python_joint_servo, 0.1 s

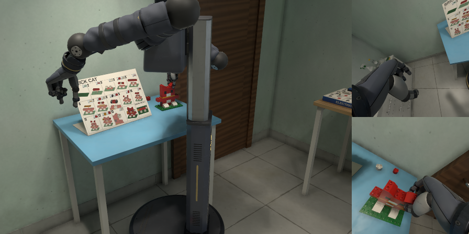R joints -54 3 55 119 42 -47 10, 115 -546 130, 7 4 -100, 62 -78 1, 15, tips 14 24 124, 18 64 125, 6 45 62, -10 43 56, -22 42 51. L joints 62 129 -77 131 114 -37 -28, 291 451 373, 0 0 -100, -94 34 0, 31, tips 15 -15 124, 15 -78 125, 6 -43 74, -10 -40 66, -21 -40 59. Torso joints 829. Base. Camera -213 1351 722, 14 -91 -39, -99 -15 -1
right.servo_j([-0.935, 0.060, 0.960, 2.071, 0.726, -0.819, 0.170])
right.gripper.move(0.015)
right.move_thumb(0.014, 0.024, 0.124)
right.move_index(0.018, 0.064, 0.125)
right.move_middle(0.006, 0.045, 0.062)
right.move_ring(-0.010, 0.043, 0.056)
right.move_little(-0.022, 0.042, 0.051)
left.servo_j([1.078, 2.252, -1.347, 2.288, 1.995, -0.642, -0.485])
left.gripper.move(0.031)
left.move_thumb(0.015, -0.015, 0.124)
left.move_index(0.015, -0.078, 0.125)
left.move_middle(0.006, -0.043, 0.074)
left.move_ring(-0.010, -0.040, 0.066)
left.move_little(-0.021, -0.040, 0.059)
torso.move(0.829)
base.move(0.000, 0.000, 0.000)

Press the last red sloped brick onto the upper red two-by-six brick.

right.servo_j([-0.926, 0.062, 0.948, 2.050, 0.722, -0.815, 0.164])
right.gripper.move(0.001)
right.move_thumb(0.018, 0.052, 0.116)
right.move_index(0.020, 0.038, 0.114)
right.move_ring(-0.010, 0.043, 0.055)
left.servo_j([1.072, 2.252, -1.335, 2.295, 1.988, -0.642, -0.468])
